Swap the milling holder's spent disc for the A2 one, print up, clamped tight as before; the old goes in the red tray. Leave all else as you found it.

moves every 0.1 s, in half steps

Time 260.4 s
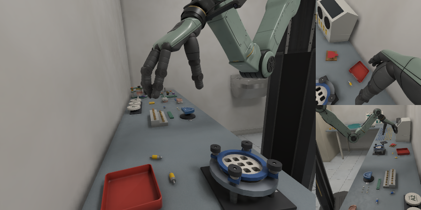C515 R511514340500600500412500452115t519487648i527625649m505626650r484626645e594507396

hold
hold
R500502500e505494503
Re510486506
Re512480507
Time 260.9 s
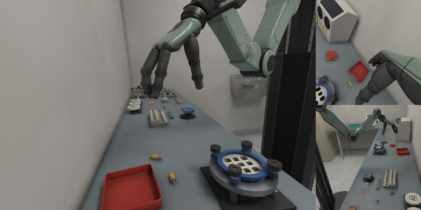C515 R510514340500600500412500452115t519487648i527625649m505626650r484626645e594505397

Re514478508
R500500500e514478508
Re510482506
hold
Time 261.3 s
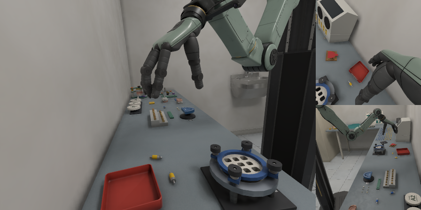C515 R511514340500600500412500452115t519487648i527625649m505626650r484626645e597501398

Re503496502
hold
hold
hold
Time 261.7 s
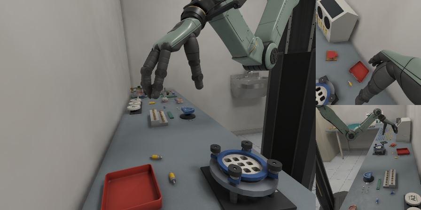C515 R511514340500600500412500452115t519487648i527625649m505626650r484626645e597500399

hold
R500498500
Ri501500500r500492501
Ri502500500m501500500r500462497
Ri503500500m502500500r502428468
Rm503500500r502436444
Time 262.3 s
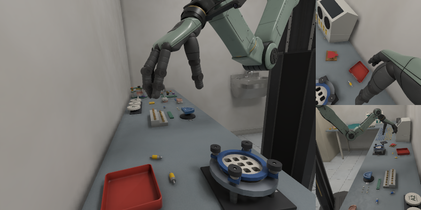C515 R511514340500600500412500452115t519487648i530625649m507626650r483567629e597500399

Rr504465441
Rr502492465
hold
Rr500500496
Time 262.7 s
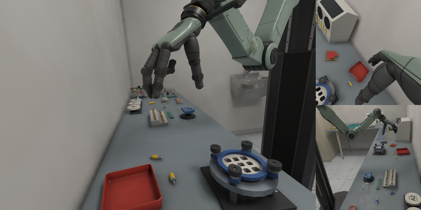C515 R511514340500600500412500452115t519487647i530625649m508626650r487548581e597500399

R506506501500502500500t500503501i500494501m500497500
R519518499500508500500t500506501i500491501m500493500
R529526498500512500500t500509501i500489500m500490500
R533530498500516500500t500510500i500490500m500489500
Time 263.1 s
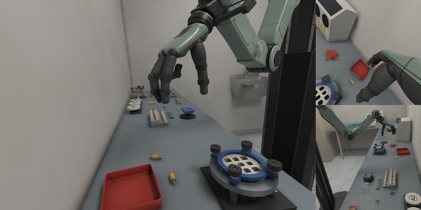C515 R515518340500600500409500459101t520495649i530614650m508617650r487548580e601502399

R536532497500518500500t500511500i500490500m500490500
R535534499500520500500t500511500i500490500m500490500
R533532498500522500500t500511500i500489500m500489500
R533534498500524500500t500511500i500489500m500489500
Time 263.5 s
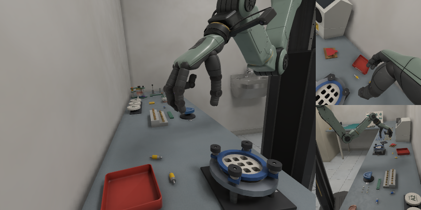C515 R523525340500600500403500474075t520508649i530601650m508604650r487548580e609506401

R533534498500524500500t500511500i500489500m500489500
R531534497500524500500t500510500i500489500m500489500
R530536496500524500500t500510500i500489500m500489500
R527538497500522500500t500509500i500495500m500489500
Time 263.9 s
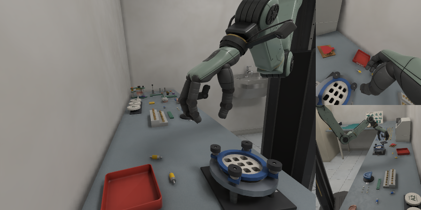C515 R530533339500600499400499493048t520521649i530587650m508590650r487548580e616509402

R525540500503522499500t500509500i500495500m500495500
R522542498501520498500t500503500m500495500
R517544498500518500500t500503500
R512544500500516500500t500502499i500498499
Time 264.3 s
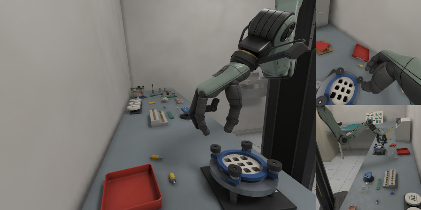C515 R534543339500600500400500508038t520527649i530583650m508584650r487548580e620510402

R506540501500510500500t501514497i500493498m500494498r500500497
R503530499500504500500t500502500i501500500m500499500r500500499
R500516500t500505499i500498500m500497499
Rt499495501i500504501m500503501r500500502
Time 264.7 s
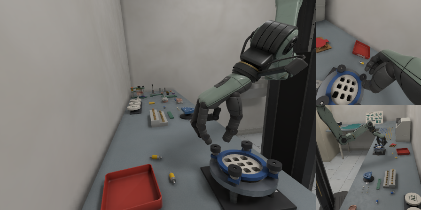C515 R535548339500600500401500511028t520533648i531581649m508581649r487548579e621510403

R500500500
hold
Rt500498501
hold
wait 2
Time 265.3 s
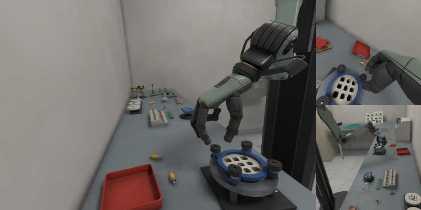C515 R535548339500600500401500511035t519529649i530583650m508583650r487548580e621510403

R498514499
R498530499
R497536501
R497530498t500503500i500499500m500498500
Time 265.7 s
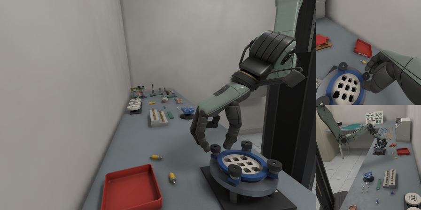C515 R534555339500600500401500511035t519529649i530583650m508583650r487548580e621510403

R498518499t500506500i500496500m500495500
hold
Rt500505500i500495500m500495500
Rt500504500i500495500m500495500
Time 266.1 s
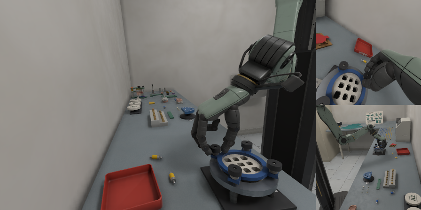C515 R534556339500600500401500511023t520535649i530578650m508577650r487548580e621510403

Rt500504500i500495500m500495500
Rt500500499i500495500m500495500
Rt500501500i500499500m500499500
Rt501512497i499496499m500495498r500500498
Rt502524493i499491497m499490495r500500496
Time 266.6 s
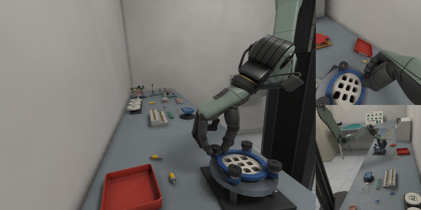C515 R534556339500600500401500511019t520536649i531575650m508575650r487549580e621510403

R502500501500496500500t503531488i498487495m499486493
R500500500500474500500t503529489r500500496
R500500500500450500500i498486495m500486494r500500497
R499498502500440500500t501528490m500487495r500500497
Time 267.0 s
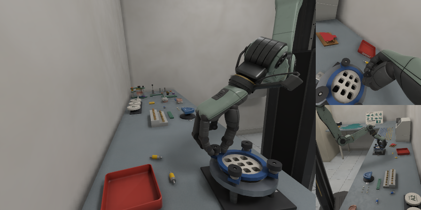C515 R534556339500600500400500492016t524539648i531575650m507573649r487549574e623511407

R498498499500438500500t498527490i498484495r500500497
R499500497498438499500t495528489m500489495r500501497
R499500497497438501500
R500500500499440502500t493528489r500501497
